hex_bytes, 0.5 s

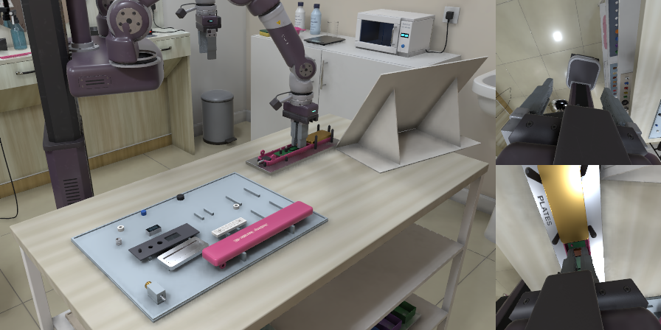R 149 535 1267, 0 100 -1, 67 0 -74, 13. L -135 337 1569, 0 100 0, 34 0 -94, 94. Base. Camera 572, 0 43 90, 100 0 0

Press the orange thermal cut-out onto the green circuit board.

8007FE827800800800B43800800800800800800000800800800
